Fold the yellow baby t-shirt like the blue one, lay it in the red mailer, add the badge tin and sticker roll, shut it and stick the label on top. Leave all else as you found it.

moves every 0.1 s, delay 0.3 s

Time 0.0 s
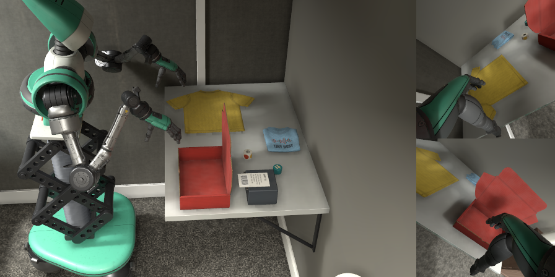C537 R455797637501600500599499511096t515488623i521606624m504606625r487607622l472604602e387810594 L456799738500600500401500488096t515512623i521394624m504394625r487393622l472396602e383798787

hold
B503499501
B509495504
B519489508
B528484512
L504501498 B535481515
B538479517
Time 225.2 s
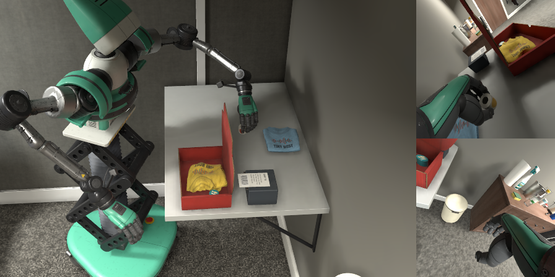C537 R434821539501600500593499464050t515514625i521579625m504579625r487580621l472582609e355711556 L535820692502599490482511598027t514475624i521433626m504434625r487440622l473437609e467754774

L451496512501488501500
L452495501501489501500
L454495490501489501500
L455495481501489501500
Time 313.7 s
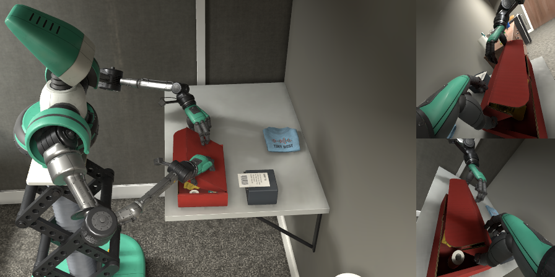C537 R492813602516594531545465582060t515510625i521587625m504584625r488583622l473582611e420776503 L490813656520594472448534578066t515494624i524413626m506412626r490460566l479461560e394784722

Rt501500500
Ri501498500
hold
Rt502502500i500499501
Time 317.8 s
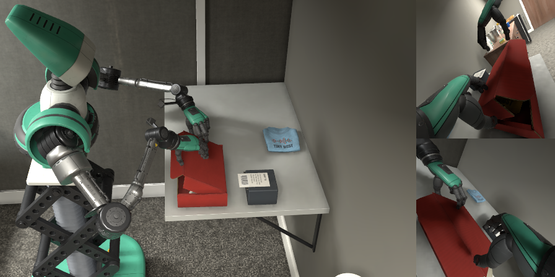C537 R484797610514598513587482547066t515506624i521588625m504587625r488587622l472590609e429780513 L489815659520594471447535578066t515493625i524413626m506412626r490460566l479461560e391783723

R492503522497516504500 Li501502500
R493506522497515503500
R494509520497513503500
R495512518497511503500e506502529
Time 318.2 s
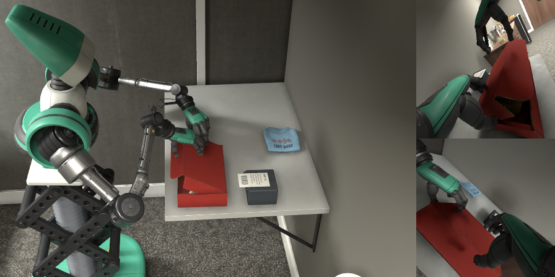C537 R479798620509599506596489524066t515506624i521588625m504587625r488587622l472590609e437786533 L489815659520594471447535578066t515493625i524413626m506412626r490460566l479461560e391783723

R497511514498509502500e504501522 Li500502500
R498509510499507501500
R499505505
R499502502 Li500502500
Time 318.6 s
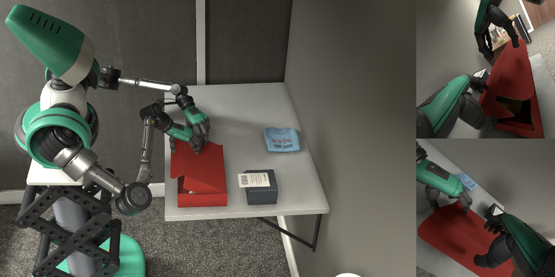C537 R477802626506600501599494509066t515506624i521588625m504587625r488587622l472590609e440787543 L489816659520594471447535578066t515493625i524413626m506412626r490460566l479461560e391783723

R500500500500500500500
hold
hold
R500502500
R499506500500500499500
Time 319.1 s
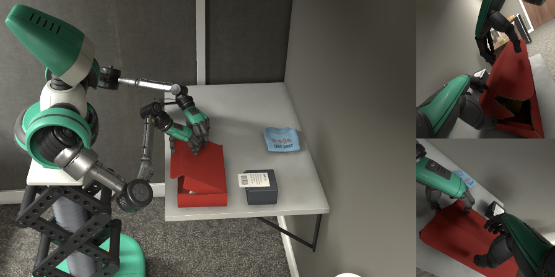C537 R477804628505600500600495505066t515506624i521588625m504587625r488587622l472590609e440788548 L489816659520594471447535578066t515493625i524413625m506412626r490460566l479461560e391783723

R499508499500500498500
R499508499500500498500
R500508499500500498500
R499507500500500498500
R499506500500500498500
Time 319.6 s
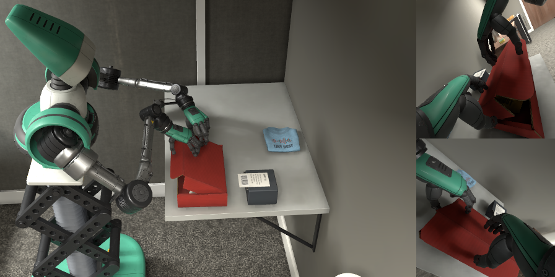C537 R477806628507600500600493505066t515506624i521588625m504587625r488587622l472590609e439789547 L489816659520594471447535578066t515493625i524413625m506412626r490460566l479461560e391783723

R499504500500500498500
hold
Rt499500500
Li500499500
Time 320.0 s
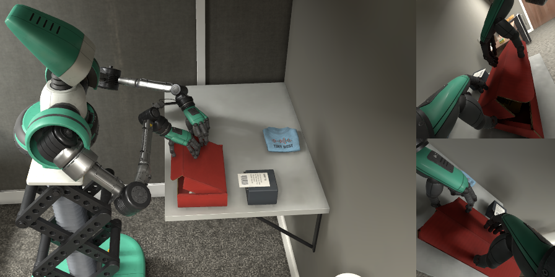C537 R477808628509600500599491505066t515506624i521588625m504587625r488587622l472590609e438790546 L489816659520594471447535578065t515493625i524414625m506412626r490460566l479461560e391783723

Rt499501500 L500499500
L501497501
L501493501
Rt500501500 L503490502
L504487502
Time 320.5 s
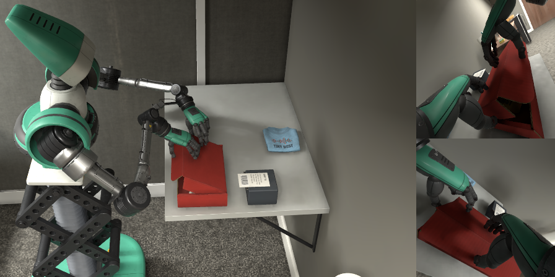C537 R477809628510599500599490505066t515506624i521588625m504587625r488587622l472590609e438790546 L489815659520594471448535578066t515493625i524413625m506412626r490460566l479461560e392783723

L506488502501501500500
L507490500503503500500
L511492498505506500500
L516493495506508501500
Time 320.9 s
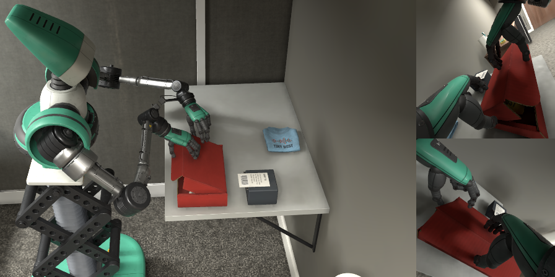C537 R477809628510599500599490505066t515506624i521588625m504587625r488587622l472590609e438790546 L491811660520594472448534578066t515493625i524413625m506412626r490460566l479461560e393782723

L520494494507508501500
Rt500501500 L522495492507508500500
Rt500502500 L522496491507508500500
L522497490508508500500
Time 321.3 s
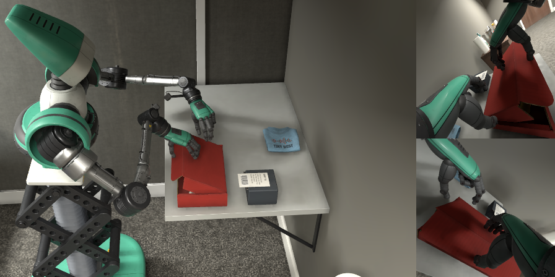C537 R477809628510599500599490505066t515506624i521588625m504587625r488587622l472590609e438790546 L495808659517596476454529584066t515493625i524413625m506412626r490460566l479461560e400782721

L523499487508508500500
L524502483507508500500
L525506478506507501500
L526509475507507500500
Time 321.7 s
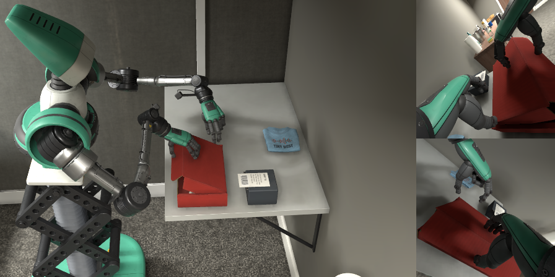C537 R477809628510599500599490505066t515506624i521588625m504587625r488587622l472590609e438790546 L505807655514598486466518592066t515493625i524413625m506412626r490460566l479461560e416779711

L526511473507507500500
L524513473507507500500
L519514476506507500500
L514515481506507500500
